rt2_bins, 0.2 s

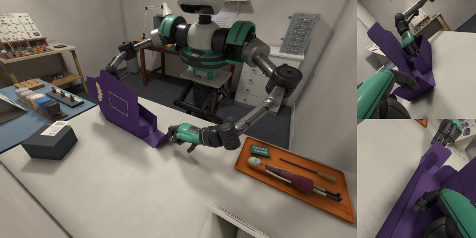R 516 -126 797, 0 1 -100, 17 98 1, 73, tips 15 0 124, 23 83 125, 6 92 125, -10 40 66, -22 39 59. L 538 209 824, 1 -39 -92, -3 92 -39, 75, tips 15 -3 124, 23 -91 125, 6 -93 124, -10 -40 66, -22 -39 60. Base. Camera 917 464 1272, -66 -47 -59, -60 80 3

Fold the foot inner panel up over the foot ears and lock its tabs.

0 128 128 128 128 128 128 25 128 128 128 128 132 127 128 128 128 128 128 128 128 128 128 127 114 132 99 127 129 17 128 128 128 128 127 128 128 125 128 128 128 128 128 128 128 128 128 128
